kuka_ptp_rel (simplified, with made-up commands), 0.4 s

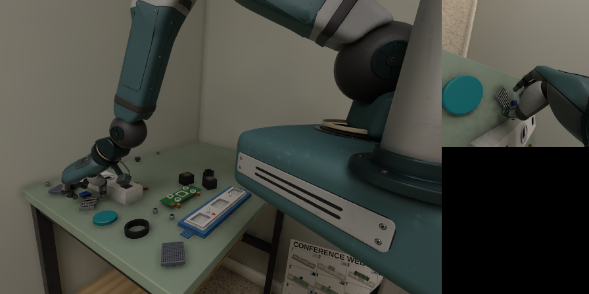R joints -40 54 108 -28 -42, 510 367 834, 45 -14 -88, 30 95 0, 29, tips 15 16 124, 15 77 126, 6 43 74. Torso joints 701. Base. Camera -107 387 1133, 79 -55 -26, -55 -83 8

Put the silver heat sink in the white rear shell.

PTP_REL {A1 0.02, A2 0.22, A3 -0.19, A4 -0.02, A5 -0.01}
GRIP(28.9)
